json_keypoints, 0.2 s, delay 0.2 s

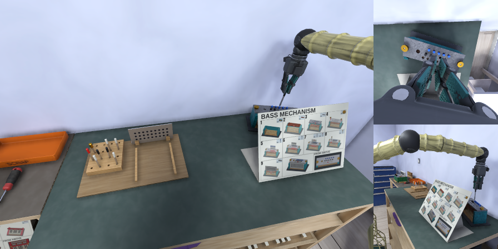R 894 -588 238, -2 1 -100, -23 -97 -1, 9. Base. Head -5 41. Camera 135 -9 693, 75 -7 -65, -9 -100 0
{"arm": {"points": [897.0, -589.7, 357.5, 897.4, -573.8, 237.6, 890.7, -602.0, 237.4]}, "base": [0.0, 0.0, 0.000], "head": [-0.091, 0.712]}

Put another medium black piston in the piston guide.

{"arm": {"points": [896.6, -589.5, 348.5, 896.7, -575.0, 228.5, 890.3, -602.3, 228.5]}}
